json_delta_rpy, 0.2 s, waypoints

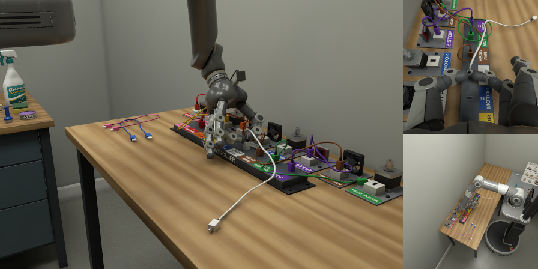R 575 -58 47, -10 -71 -70, -99 13 1, 5, tips 0 -17 159, 30 95 176, 0 11 161, -30 95 176. Base. Camera -84 -749 378, 57 76 -31, 80 -60 -1

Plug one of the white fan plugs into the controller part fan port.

{"arm": {"position": {"x": 0.8, "y": -0.5, "z": -0.1}, "rotation": {"roll": 0.0, "pitch": 0.4, "yaw": 0.0}, "grip": 0.00, "thumb": {"thumb_x": 0.0, "thumb_y": -1.0, "thumb_z": 0.0}, "index": {"index_x": 0.0, "index_y": -0.1, "index_z": 0.1}, "middle": {"middle_x": 0.0, "middle_y": -1.0, "middle_z": 0.0}, "ring": {"ring_x": 0.0, "ring_y": 0.1, "ring_z": -0.1}}}
